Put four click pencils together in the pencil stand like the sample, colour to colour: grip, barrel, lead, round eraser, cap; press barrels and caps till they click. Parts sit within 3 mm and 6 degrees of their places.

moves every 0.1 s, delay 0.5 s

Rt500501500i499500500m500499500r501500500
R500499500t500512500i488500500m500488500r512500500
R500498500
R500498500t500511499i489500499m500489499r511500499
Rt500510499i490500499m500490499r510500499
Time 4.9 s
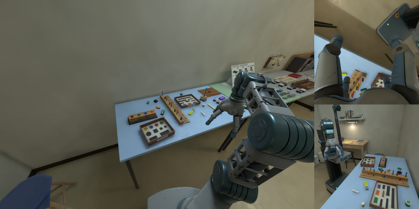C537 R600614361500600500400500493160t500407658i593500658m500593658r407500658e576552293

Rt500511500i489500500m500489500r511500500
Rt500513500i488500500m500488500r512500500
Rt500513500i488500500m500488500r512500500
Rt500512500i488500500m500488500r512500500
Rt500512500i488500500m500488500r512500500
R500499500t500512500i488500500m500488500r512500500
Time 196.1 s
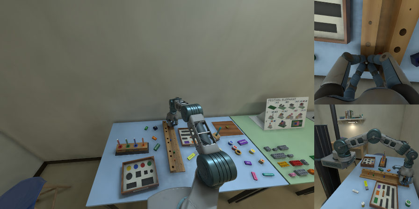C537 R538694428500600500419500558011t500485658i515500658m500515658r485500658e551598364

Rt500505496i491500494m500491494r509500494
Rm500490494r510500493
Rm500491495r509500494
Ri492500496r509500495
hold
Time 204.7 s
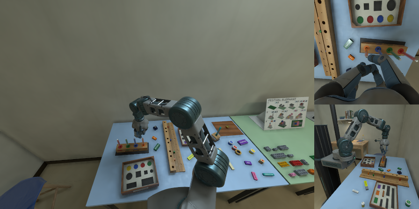C537 R476656371500600500419500558000t500516649i516500650m500528656r485500650e529566329

Rt500488500m500494503
Rt500489500i500500499m500493502
Rt500488500m500493502
Rt500490500m500493502
Rm500493502
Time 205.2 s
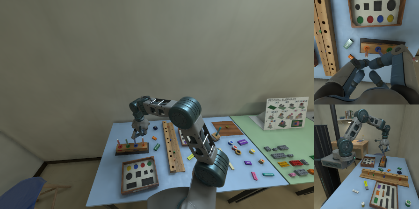C537 R476656371500600500419500558003t500500657i521500626m500522626r479500627e529566329

Rm500493501
Rm500493501
Rm500493501
Rm500494501
Rm500497503
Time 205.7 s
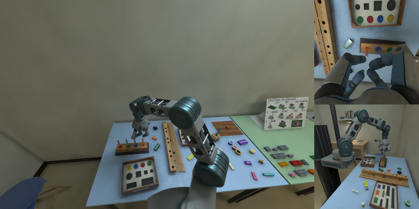C537 R476656371500600500419500558011t500482657i521500624m500512631r479500625e529566329

Rm500499504
Rm500501505
R501500501500501500500m500502505
R507498506500503500500m500503506
R514497514500506500500m500503506
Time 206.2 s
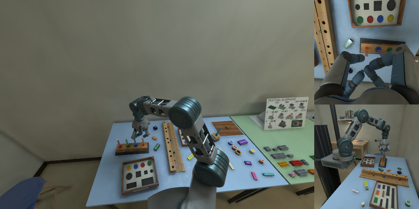C537 R476656371500600500419500558003t500480657i521500624m500502633r479500625e529566329

R523504523500511500500m500504505
R530513531500515500500m500504505
R534518535500516500500m500504505e513512516
R535519535500516500500m500504505
R535519534500516500500m500504505
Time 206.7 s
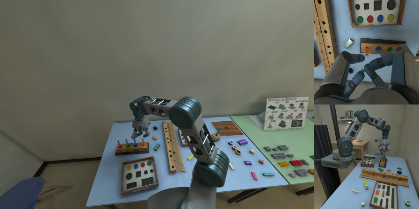C537 R478655372500600500420500560005t500480657i521500624m500504641r479500625e531565329

R534519535501516500500m500504505
R535519535501516500500m500504505
R535518535501517500500m500505504
R535518535501517500500m500505504
R534519535500516500500m500506504
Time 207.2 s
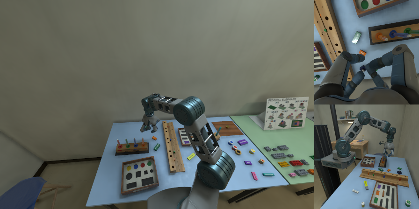C537 R494663389500600499439501580011t500480657i521500624m500510648r479500625e536571338

R535519535500516500500
R534519534501516500500
R530520529501514500500m500501501
R524521524501511500500
R515520516501507500500
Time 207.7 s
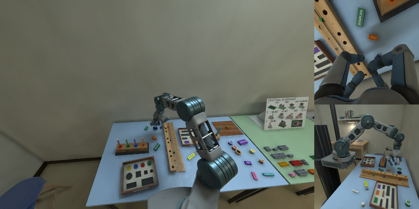C537 R513673408500600500466500594018t500480657i521500624m500517655r479500625e542579350

R507516508501504500500
R502508503
hold
hold
R500500499
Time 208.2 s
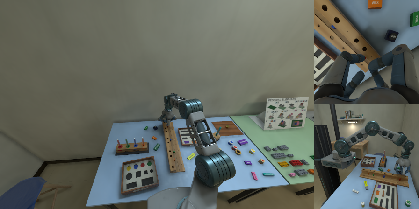C537 R529684423500600499490501600021t500480657i521500624m500520657r479500625e546589360

hold
hold
hold
hold
R502495498e503499498
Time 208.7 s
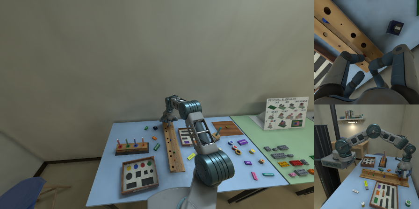C537 R530687424500600500493500600021t500480657i521500624m500520657r479500625e546590361

R503492497e505497495
R503497497
R502506498
R500507499
hold
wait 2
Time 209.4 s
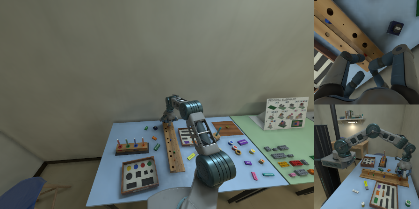C537 R530685423500600500493500600021t500480657i521500624m500520657r479500625e548590360

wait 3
R498508502
R497516504
R497520504
R499517502
R501510500
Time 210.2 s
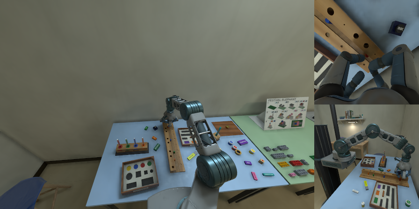C537 R531687423500600500493500600021t500480657i521500624m500520657r479500625e548590360

hold
hold
hold
Rt500506500m500494500
hold
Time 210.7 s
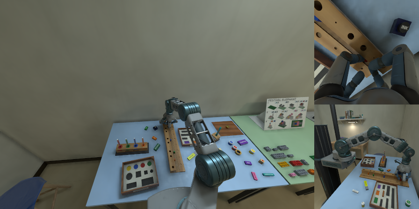C537 R530695424500600500493500600021t500480657i521500624m500520657r479500625e546595363

hold
Rm500497500
hold
hold
Rt500501500
Rt500502501m500498499
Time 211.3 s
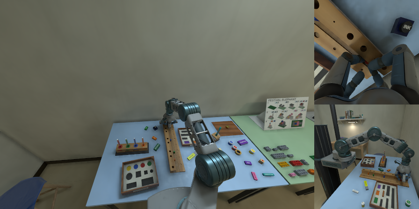C537 R530695424500600500493500600012t500485657i521500624m500516658r479500625e546595363

hold
Rt500503500m500497499
hold
Rt500502498
Rt500504497m500494498
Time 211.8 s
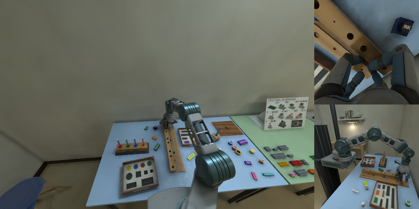C537 R530695424500600500493500600009t500486658i521500624m500514658r479500625e546595363

Rt500505497m500492498
Rt500506497m500490497
Rt500507498m500489497
Rm500488495
R499500499t500508498m500488494
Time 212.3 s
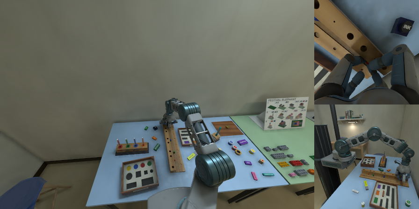C537 R530695424500600500493500600008t500487657i521500624m500514658r479500625e546595363

hold
hold
hold
hold
R499488500
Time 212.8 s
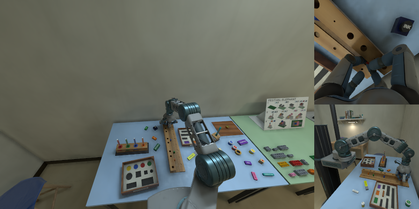C537 R530695424500600500493500600005t500488658i521500624m500512659r479500625e546595363

R497475499
R486465493500502500500
R474463485500504500500
R462468478500506500500
R457477474499507500500t500496500m500504501
R456484474499507500500e481488485
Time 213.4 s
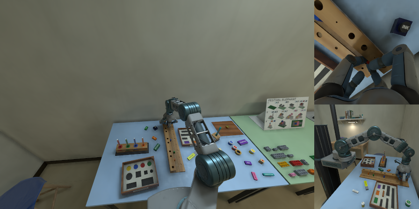C537 R530690424500600500493500600005t500489659i521500624m500512659r479500625e547592361

R471491483499505500500
hold
hold
R500500500500500500500
hold
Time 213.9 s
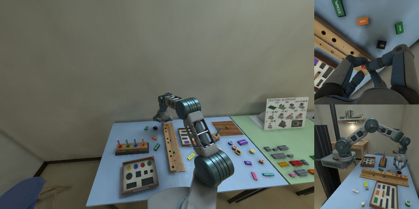C537 R511675413500600500503500600001t500490657i521500624m500509657r479500625e539581353

hold
hold
Rt500489500m500489493
Rt500489498m500486492
Rt500488498m500487492
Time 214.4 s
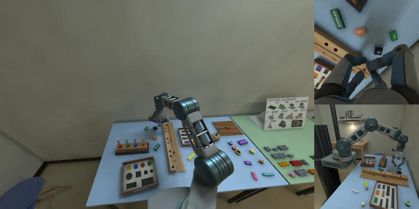C537 R508674411500600500505500600004t500488657i521500624m500511658r479500625e537580352

Rt500484500m500491493
Rt500480502m500494494
Rt500481502m500495495
Rm500496495
Rm500497495
hold
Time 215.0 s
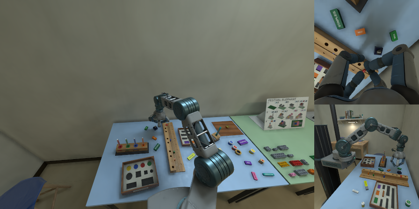C537 R508674411500600500505500600003t500476655i521500624m500499650r479500625e537580352

Rm500499498
hold
hold
R501495500500497500500
R502491501499493500500
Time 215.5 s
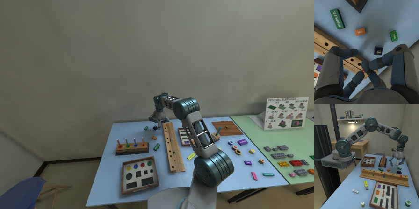C537 R508674411500600500505500600017t500455658i521500624m500492642r479500625e537580352

R502493501498488500500
R503498502497485500500
R503500502497483500500
R503500501497482499500
R503500501498482499500
R503500502498483499500
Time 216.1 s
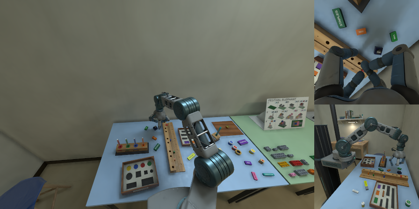C537 R508672411500600499498501600017t500455658i521500624m500491641r479500625e538580352

R503500502498483499500
R503500501497483499500
R503500501497482499500
R503500501498482498500
R503500502498483498500
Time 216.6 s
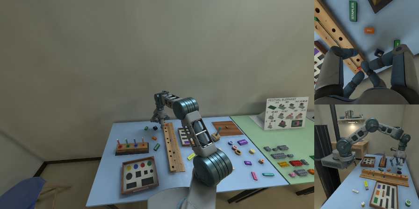C537 R510672412502600495467506594017t500455658i521500624m500491641r479500625e537582354

R503500501498483498500
R503500501498483498500
R503500501499482498500
R503500501499482497500
R503500501499483497500
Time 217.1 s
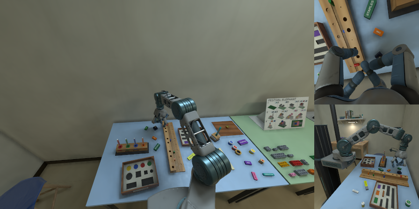C537 R512672413507599492439511578017t500455658i521500624m500491641r479500625e535584356

R503500501499483497500
R503500501499482497500
R503500501499482497500
R503500501499483497500
R503500501499483497500
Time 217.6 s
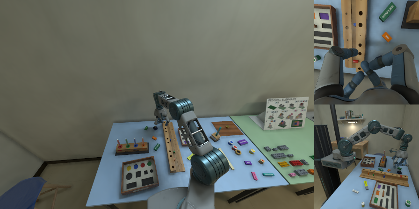C537 R514672413513599492418516554017t500455658i521500624m500491641r479500625e531585356

R503500501499482497500
R503500501500482497500
R503500500500483497500
R503499500500483497500
R503500501500483497500e500499494
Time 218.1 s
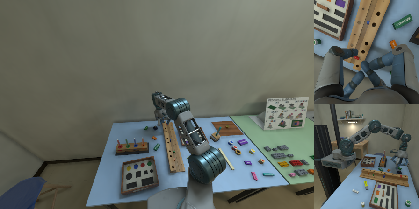C537 R516672414520598495405520525017t500455658i521500624m500491641r479500625e528584356

R503500501501482497500
R504500501501483497500
R503500500501483497500
R502500501501483497500
R504500500501482498500
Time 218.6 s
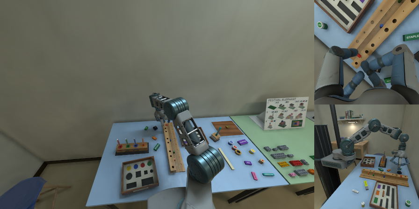C537 R517672415525597501403525494017t500455658i521500624m500491641r479500625e526582353

R503500500501482498500
R504500500501483498500
R503501501501483498500
R503500501502483498500
R504500500502483498500
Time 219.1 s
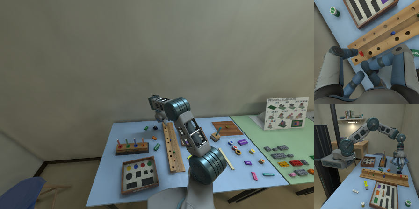C537 R519672416528595512412530464017t500455658i521500624m500491641r479500625e527579350

R503501500502482498500
R504501501502482498500
R504501501503483498500
R504501500503483499500
R504501500502483499500
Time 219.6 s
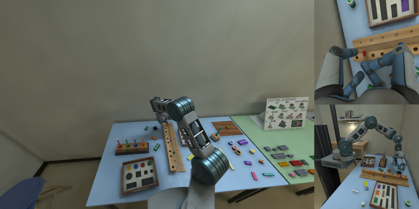C537 R521672416526594523429535439017t500455658i521500624m500491641r479500625e531576346

R504501501502483499500
R504502501502483499500
R503502500503482499500
R504502500503482499500e516500492
R504502500503483500500e516501494
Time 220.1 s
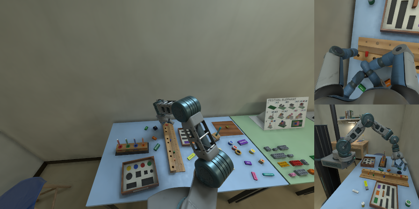C537 R523673417520592534453540421017t500455658i521500624m500491641r479500625e536572342

R504503500503483500500
R502503501503483500500
R502504501502483500500
R504506501502485501500
R503511501501491501500
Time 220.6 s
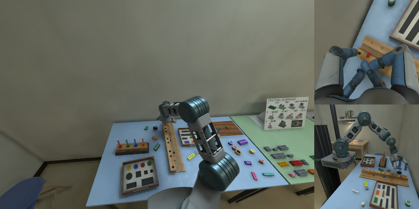C537 R524674417509590543482544412017t500455658i521500624m500491641r479500625e544571338

R501515500
R500511500500499500500
hold
hold
hold
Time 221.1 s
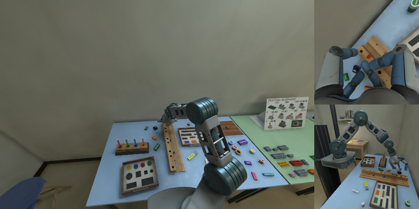C537 R525676418496587548507548413017t500455658i521500624m500491641r479500625e549571338

hold
hold
hold
hold
hold
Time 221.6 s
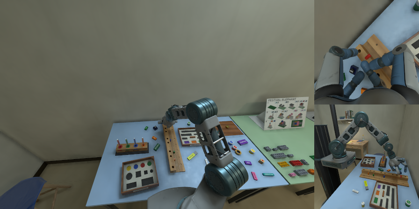C537 R526680418495588548509548413017t500455658i521500624m500491641r479500625e549573339

R500506500
R500511500
R500514500
R500514500
R500513500
R500513500
R500512500
R500511500
R500509500
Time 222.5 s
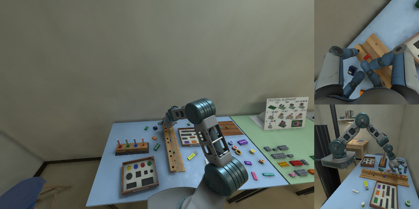C537 R526684418495588548509548413017t500455658i521500624m500491641r479500625e548575341

R500507500
R500505500
R500503500
hold
hold
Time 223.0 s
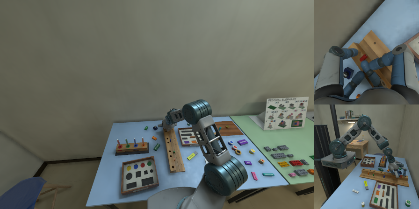C537 R526691418495588548509548413017t500455658i521500624m500491641r479500625e547579344

hold
hold
Rt500506501
Rt500504502
Rt500505501
Rt500507500
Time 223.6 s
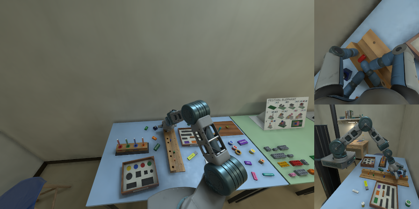C537 R526693418495588548509548413017t500455658i521500624m500491641r479500625e546580345

Rt500508499
Rt500508499
Rt500508499
Rt500507499
Rt500507499
Rt500508499
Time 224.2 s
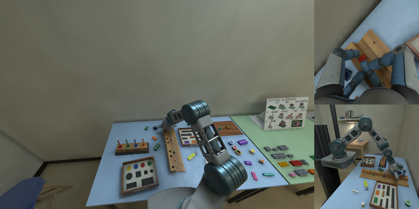C537 R526692418495587548509548413009t500463659i521500624m500491641r479500625e546580345

Rt500509498
Rt500510497
Rt500512496
Rt500512496m500498500
Rt500514494m500497499
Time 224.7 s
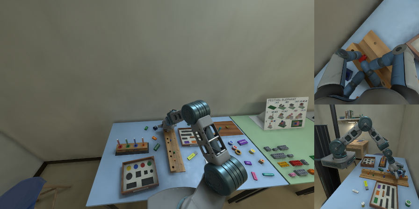C537 R526692418495587549509549413005t500468659i521500624m500491641r479500625e546579345

Rt500517493m500495497
Rt500519492m500494495
R500503499m500492493
R500502499m500491492
Rt500519492m500491492
